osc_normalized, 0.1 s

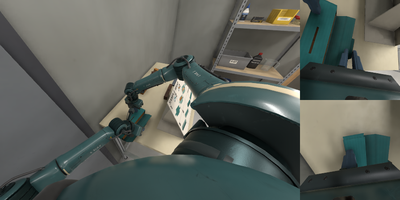R 501 -289 52, 5 -10 -99, -94 -35 -1, 0. L 363 -228 52, 4 -59 -81, -94 -29 17, 14. Base. Head -42 44. Camera 88 -54 604, 54 -48 -69, -67 -74 0

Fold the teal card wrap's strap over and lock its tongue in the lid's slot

[0.000, 0.000, 0.000, 0.000, 0.000, 0.000, 0.99, 0.001, 0.000, -0.002, 0.000, 0.000, 0.000, 0.77, 0.000, 0.000, 0.000, 0.000, 0.000]
